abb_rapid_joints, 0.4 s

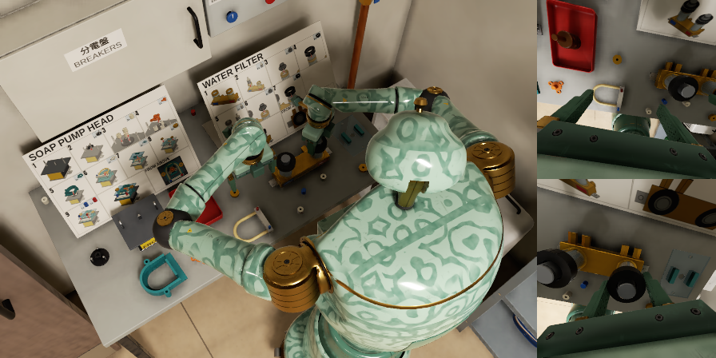R joints 65 22 -75 87 -154 111 174, 477 -97 94, -1 0 -100, 50 -86 0, 57. L joints 74 35 -80 106 110 -114 107, 437 137 160, 0 0 -100, 0 -100 0, 110. Torso joints 379. Base. Camera -229 424 1502, 42 -21 -88, -49 -87 -2
T_ROB_R: MoveAbsJ [64.5,22.4,-74.8,86.6,-153.8,111.0,174.0], vmax, fine, tool0;
T_ROB_R: g_MoveTo 56.7;
T_ROB_L: MoveAbsJ [73.6,34.7,-79.7,105.9,109.9,-113.6,106.5], vmax, fine, tool0;
T_ROB_L: g_MoveTo 109.9;
Set_torso [379.2];
Set_base [0.0,0.0,0.0];

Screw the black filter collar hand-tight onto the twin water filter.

T_ROB_R: MoveAbsJ [63.6,22.3,-73.4,86.4,-154.5,111.8,173.6], vmax, fine, tool0;
T_ROB_R: g_MoveTo 71.7;
T_ROB_L: MoveAbsJ [73.6,34.7,-79.7,105.9,109.8,-113.6,106.6], vmax, fine, tool0;
Set_base [-0.2,-0.1,0.0];
